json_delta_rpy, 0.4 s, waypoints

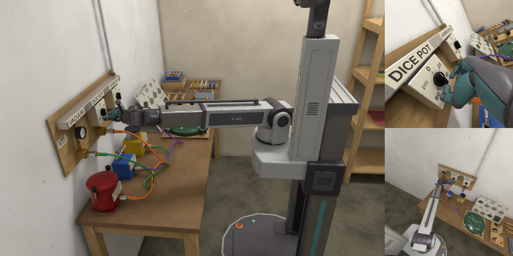R 842 113 344, 95 1 -31, 1 -100 -1, 4, tips 18 31 104, 18 65 105, 6 36 86, -9 31 78, -18 32 70. Base. Camera 216 1264 925, 16 -86 -48, -99 -15 -6

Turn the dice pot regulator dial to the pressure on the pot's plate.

{"arm": {"position": {"x": 5.4, "y": 0.2, "z": 0.0}, "rotation": {"roll": 0.0, "pitch": 0.1, "yaw": 0.0}, "grip": 0.00, "thumb": {"thumb_x": 0.0, "thumb_y": 5.0, "thumb_z": 0.0}, "index": {"index_x": 0.8, "index_y": -7.1, "index_z": -1.7}, "middle": {"middle_x": -0.1, "middle_y": 0.1, "middle_z": 0.1}, "ring": {"ring_x": 0.0, "ring_y": -0.2, "ring_z": -0.5}, "little": {"little_x": 0.2, "little_y": 0.1, "little_z": 0.4}}, "base": {"forward": -0.1, "left": 0.0, "turn_left": 0.0}}
